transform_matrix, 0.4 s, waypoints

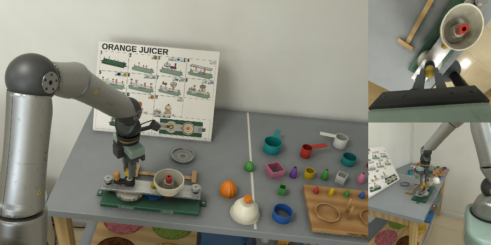R 451 -149 115, 0 0 -100, -77 -64 0, 23. Base. Camera -473 -351 990, 81 4 -59, 9 -99 5
matrix: 0.643 -0.766 0.003 0.451 -0.766 -0.643 0.000 -0.149 0.002 -0.003 -1.000 0.115; gripper: 0.023
base: 0.000 0.000 0.000

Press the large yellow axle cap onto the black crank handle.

matrix: 0.643 -0.766 0.004 0.450 -0.766 -0.643 0.001 -0.148 0.002 -0.003 -1.000 0.101; gripper: 0.013
